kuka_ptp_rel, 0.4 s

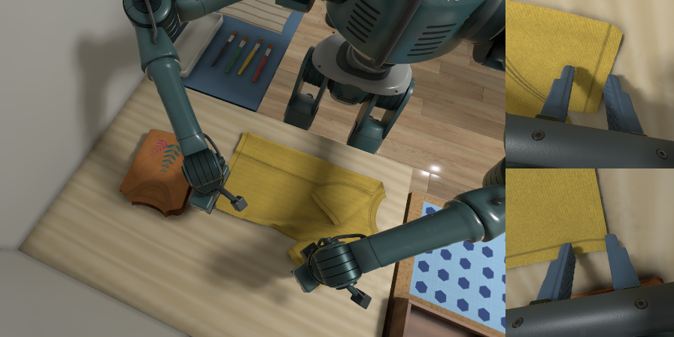R joints 86 44 -108 89 -93 69 -44, 495 -242 33, 0 0 -100, 100 0 0, 32. L joints 85 5 -110 54 -82 71 -75, 560 40 33, 0 1 -100, 83 -55 -1, 32. Torso joints 398. Base. Camera 628 -90 684, -35 -13 -93, -39 92 1

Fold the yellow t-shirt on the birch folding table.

R: PTP_REL {A1 0.18, A2 -0.60, A3 -2.01, A4 -0.31, A5 0.24, A6 -1.86, A7 0.33}
L: PTP_REL {A1 -0.93, A2 -0.25, A3 -0.27, A4 -0.79, A5 -0.30, A6 -0.70, A7 -0.35}
SET_torso({t1 -0.8})
